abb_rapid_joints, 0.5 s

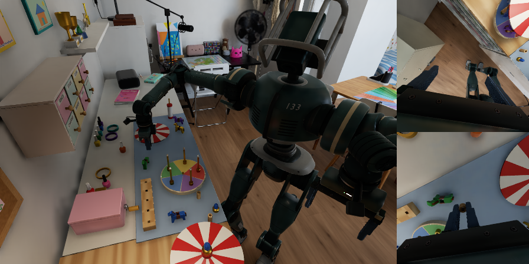R joints 97 83 -107 102 -91 81 -119, 393 -454 86, -1 0 -100, -67 -74 1, 15. L joints -16 120 30 122 -60 84 -137, 344 303 268, 0 0 -100, 0 -100 0, 110. Torso joints 419. Base. Camera 795 296 744, -57 -58 -58, -71 70 -1
T_ROB_R: MoveAbsJ [97.3,82.5,-107.0,102.1,-91.0,80.7,-118.7], vmax, fine, tool0;
T_ROB_R: g_MoveTo 15.5;
T_ROB_L: MoveAbsJ [-16.1,119.8,30.4,122.0,-59.8,84.4,-137.4], vmax, fine, tool0;
T_ROB_L: g_MoveTo 110.0;
Set_torso [418.9];
Set_base [0.0,0.0,0.0];

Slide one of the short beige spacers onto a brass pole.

T_ROB_R: MoveAbsJ [107.4,74.9,-106.5,114.4,-85.7,88.4,-99.4], vmax, fine, tool0;
T_ROB_R: g_MoveTo 0.0;
T_ROB_L: MoveAbsJ [-15.9,119.9,30.6,121.8,-59.5,84.6,-137.5], vmax, fine, tool0;
Set_torso [416.6];
